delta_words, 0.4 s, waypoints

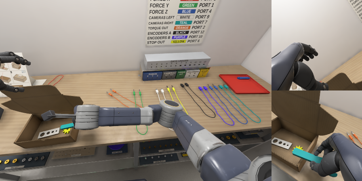R -277 460 254, -43 89 -14, -28 1 96, 7, tips 16 31 124, 15 62 126, 7 44 65, -10 42 58, -22 41 53. L -393 223 302, 6 76 64, -7 65 -76, 80, tips 15 1 124, 21 -94 126, 4 -94 125, -13 -94 122, -27 -94 107. Base. Head -5 44. Camera 1469, 0 70 72, 100 0 0

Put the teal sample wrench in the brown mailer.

R right 1 away 1 tipaway 0 close 7t500506498i501493498m500500500r500500499l500500500 L right 1 away 1 tipaway 0 open 1t500500500i500500500m500500500r500500500l500498500 B496588499 E499500
